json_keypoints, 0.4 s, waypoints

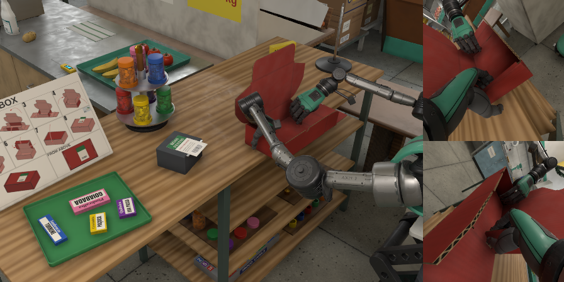R 616 -157 908, 43 15 -89, -3 99 15, 0, tips 16 33 123, 20 47 124, 4 44 124, -12 43 119, -28 49 109. L 620 69 923, 16 8 -98, 3 100 9, 52, tips 15 -13 124, 21 -81 125, 4 -80 125, -12 -81 121, -27 -82 110. Base. Camera -114 1103 1820, 56 -60 -58, -73 -68 -1
{"right": {"points": [563.9, -175.3, 1015.0, 616.3, -167.1, 906.9, 615.7, -147.3, 910.0], "thumb": [16.0, 32.9, 123.2], "index": [20.4, 47.0, 124.5], "middle": [4.5, 43.6, 124.0], "ring": [-11.5, 42.7, 119.3], "little": [-27.9, 49.3, 109.1]}, "left": {"points": [600.1, 58.9, 1040.4, 621.1, 105.0, 925.8, 618.6, 33.0, 919.2], "thumb": [15.0, -13.4, 124.1], "index": [21.1, -81.2, 125.3], "middle": [3.9, -80.4, 124.8], "ring": [-12.3, -81.0, 121.2], "little": [-27.4, -82.4, 109.6]}, "base": [0.0, 0.0, 0.000]}

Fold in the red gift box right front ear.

{"right": {"points": [565.6, -175.0, 999.4, 616.3, -166.6, 890.6, 615.7, -146.8, 893.6], "thumb": [19.8, 66.6, 107.2], "index": [18.3, 28.2, 114.2], "middle": [5.2, 36.4, 119.3], "ring": [-11.4, 42.3, 119.1], "little": [-27.9, 49.2, 109.1]}, "left": {"points": [618.1, 48.4, 1032.4, 618.3, 101.3, 918.8, 617.2, 29.9, 908.4], "thumb": [15.1, -13.5, 124.1], "index": [21.2, -80.9, 125.2], "middle": [3.9, -80.4, 124.7], "ring": [-12.2, -81.2, 121.3], "little": [-27.4, -82.3, 109.6]}, "base": [0.1, 0.0, 0.000]}
